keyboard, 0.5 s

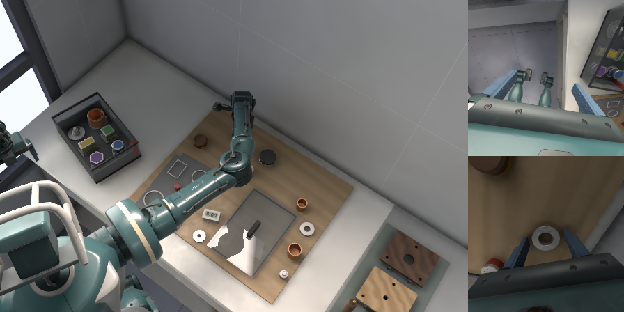R 62 1563 1002, 0 100 0, 12 0 99, 69. L -600 1358 751, 0 100 0, 81 0 58, 110. Base. Camera 2386, 2 86 51, 100 -3 0

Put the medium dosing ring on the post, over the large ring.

R> f1 x21
